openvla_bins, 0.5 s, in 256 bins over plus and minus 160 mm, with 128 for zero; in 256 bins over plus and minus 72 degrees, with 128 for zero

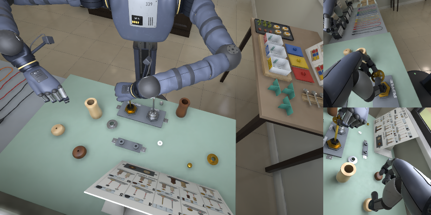R -393 -40 611, -8 55 83, 77 57 -29, 29, tips 16 16 107, 16 78 107, 6 43 74, -10 40 66, -21 39 59. L -150 -68 697, -4 13 99, 99 11 3, 4, tips 17 -32 106, 18 -60 108, 7 -43 67, -10 -41 60, -21 -40 54. Base. Camera 711, 9 -55 -83

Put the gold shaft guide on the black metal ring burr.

128 128 128 128 128 128 78 128 128 128 128 128 128 128 128 128 128 128 128 128 128 128 123 158 172 128 128 128 4 128 128 128 128 128 128 128 128 128 128 128 128 128 128 128 128 128 128
